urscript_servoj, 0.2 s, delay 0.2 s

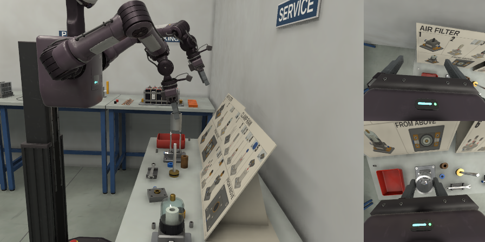R joints 120 12 -111 105 -68 10 2, 474 1 200, 26 1 -97, 1 -100 0, 47. L joints 132 44 -119 94 -71 9 -39, 610 253 323, 45 2 -89, 4 -100 0, 110. Torso joints 764. Base. Camera 485 -1217 462, 1 97 -23, 100 0 4
servoj([2.1016, 0.2083, -1.9457, 1.8291, -1.1915, 0.1733, 0.0298]) # right
rq_move(147) # right
servoj([2.3038, 0.7621, -2.0776, 1.6359, -1.2454, 0.1529, -0.6797]) # left
rq_move(0) # left
set_torso([0.764])
set_base([0.000, 0.000, 0.0000])

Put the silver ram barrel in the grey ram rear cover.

servoj([2.0764, 0.2092, -1.9634, 1.8330, -1.1753, 0.1422, 0.0302]) # right
rq_move(170) # right
set_base([0.000, 0.000, 0.0001])
